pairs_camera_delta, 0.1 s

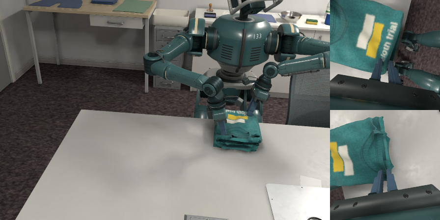R 234 82 1337, 27 81 51, -6 55 -83, 10. L 374 9 1484, -33 85 41, 7 -42 91, 17. Base. Camera 1559, 3 -86 -51

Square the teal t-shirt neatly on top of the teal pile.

R: position x=+0 y=+4 z=-7 rotation rx=-1.0 ry=-0.1 rz=+0.0 grip=+19 | L: position x=+0 y=-2 z=+3 rotation rx=+2.3 ry=+0.2 rz=-0.1 grip=+15 | base forward=+0 left=+0 turn_left=+0.0
